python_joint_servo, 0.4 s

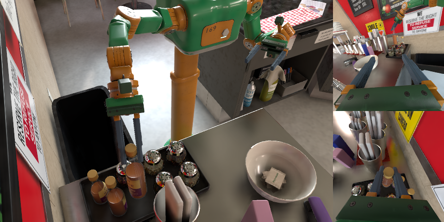R joints -41 123 31 53 -62 45 0, 524 -483 259, 72 -21 -66, -28 -96 0, 25. L joints -9 21 19 142 -86 70 -45, 323 54 213, 46 -89 -7, -89 -45 -12, 80. Torso joints 884. Camera 851 -549 760, -62 29 -73, 43 90 -1
right.servo_j([-0.712, 2.147, 0.549, 0.923, -1.079, 0.786, -0.003])
right.gripper.move(0.025)
left.servo_j([-0.151, 0.359, 0.335, 2.480, -1.504, 1.218, -0.781])
left.gripper.move(0.080)
torso.move(0.884)

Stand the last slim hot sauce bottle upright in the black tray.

right.servo_j([-0.765, 2.082, 0.484, 1.052, -1.120, 0.632, 0.070])
right.gripper.move(0.000)
left.servo_j([-0.153, 0.359, 0.338, 2.479, -1.501, 1.218, -0.784])
